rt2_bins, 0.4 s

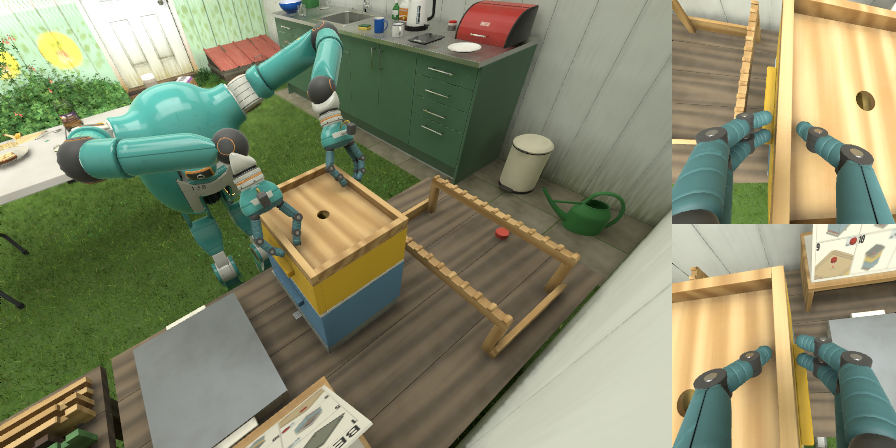R 682 32 1041, 57 6 -82, -4 -99 -9, 26, tips 0 -22 145, 12 21 147, -12 21 147. L 584 283 1044, 57 -10 -82, -1 -99 12, 27, tips 0 22 146, 12 -21 146, -12 -22 147. Base. Camera 1124 -106 1528, -61 37 -70, 59 81 -8

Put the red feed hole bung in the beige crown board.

0 128 128 169 128 128 128 201 128 128 128 128 128 128 128 128 128 128 128 162 128 128 128 201 128 128 128 128 128 128 128 128 128 128 128 128
